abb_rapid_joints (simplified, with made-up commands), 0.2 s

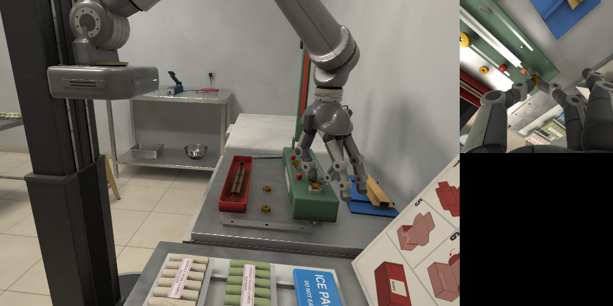R joints 0 51 -19 91 10 48 6, 647 -144 108, 1 0 -100, 67 -74 0, 5, tips 0 -16 173, 30 95 176, 0 12 176, -30 95 176. Torso joints 945. Base. Camera 499 -794 366, -10 94 -32, 99 11 3
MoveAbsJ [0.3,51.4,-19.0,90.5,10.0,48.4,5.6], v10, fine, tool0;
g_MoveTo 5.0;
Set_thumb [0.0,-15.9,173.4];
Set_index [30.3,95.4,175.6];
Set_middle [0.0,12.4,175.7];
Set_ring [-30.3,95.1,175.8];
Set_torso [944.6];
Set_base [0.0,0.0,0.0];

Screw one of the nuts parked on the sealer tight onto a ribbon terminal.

MoveAbsJ [-4.6,53.6,-26.0,90.3,17.6,50.8,28.4], v150, fine, tool0;
g_MoveTo 0.0;
Set_thumb [0.0,-12.1,172.3];
Set_index [30.3,94.6,176.2];
Set_middle [0.0,0.6,170.8];
Set_ring [-30.3,95.0,175.6];
